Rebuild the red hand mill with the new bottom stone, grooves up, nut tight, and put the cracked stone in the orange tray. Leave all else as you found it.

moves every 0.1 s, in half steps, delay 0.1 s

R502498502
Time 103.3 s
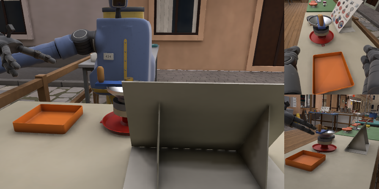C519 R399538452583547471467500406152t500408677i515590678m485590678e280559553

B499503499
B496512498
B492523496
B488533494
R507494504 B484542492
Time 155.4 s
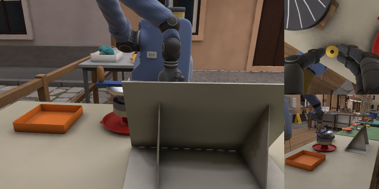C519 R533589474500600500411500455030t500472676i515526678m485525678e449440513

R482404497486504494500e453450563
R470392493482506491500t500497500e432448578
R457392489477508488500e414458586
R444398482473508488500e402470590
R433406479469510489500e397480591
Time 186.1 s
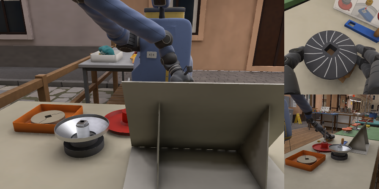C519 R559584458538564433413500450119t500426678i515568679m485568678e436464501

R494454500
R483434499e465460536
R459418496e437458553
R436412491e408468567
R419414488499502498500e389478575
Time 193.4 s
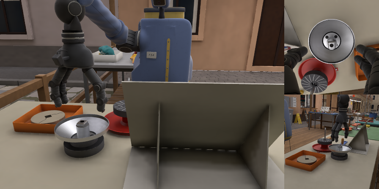C519 R454559402499600500407499536118t500429677i515569678m485570678e424459509

R503518503t500505500i500488500m500488500
R503522501t500507500i500488500m500488500
R504526501t500508500i500488500m500488500
R505530503t500509500i500488500m500488500
R503530503t500509500i500488500m500488500
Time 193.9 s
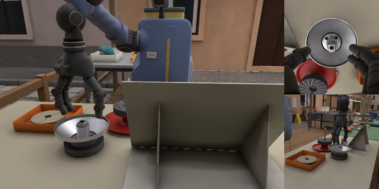C519 R454565402499600500407499536091t500438677i515551678m485552678e423462508

R501532502t500509500i500489500m500488500
R501534502t500509500i500495500m500495500
R503530501t500511500i500496500m500496500
R503526501t500512500m500498500
R503522501t500502500m500497500
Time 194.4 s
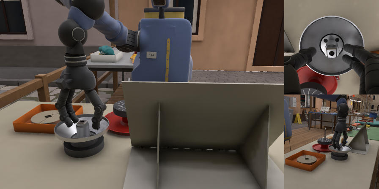C519 R454575402499600500407499536064t500452677i515538678m485539678e420467506

R501520502t500510498i500490498m500490498
R503516501t500503500i500499500m500498500
R503512501t500513498i500492499m500492499
R503506501t500500501i500505501m500504501
R501502504i500504501
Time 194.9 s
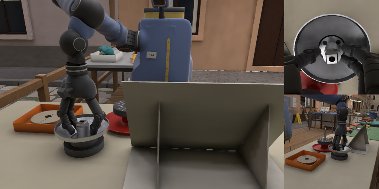C519 R454581402499600500407499536046t500463676i515532677m485532678e419470505

hold
R503498501t500498500m500503500
hold
hold
Rt500505500i500495500m500496500
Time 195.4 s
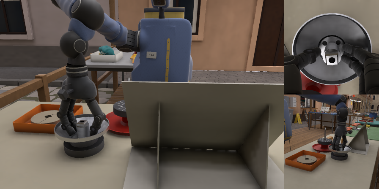C519 R454582402499600500407499536052t500462677i515536678m485536678e419471505

Rm500495500
Rt500505500i500495500m500495500
Rt500505500i500495500m500495500
Rt500505500i500495500m500495500
Rt500505500i500495500m500495500
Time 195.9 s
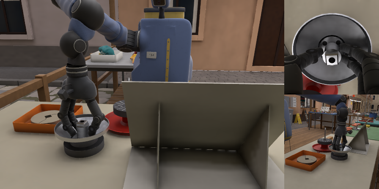C519 R454582402499600500407499536038t500469677i515529678m485530678e419471505

Rt500505500i500495500m500495500
Rt500500499i500495500m500495500
Rt500499500i500499500m500495500
Rt500512496i500492497m500493498
Rt500524492i500485494m500487495
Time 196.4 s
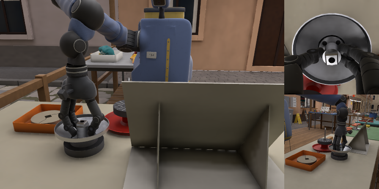C519 R454581402499600500407499536032t500470677i515525679m485525678e419471505

Rt500525491i500483494m500485494
hold
Rt500525490i500481494m500483494
Rt500527489i500479493m500481493
Rt500529488i500478492m500480493
R501494502501498502500
R501492502
R503488501
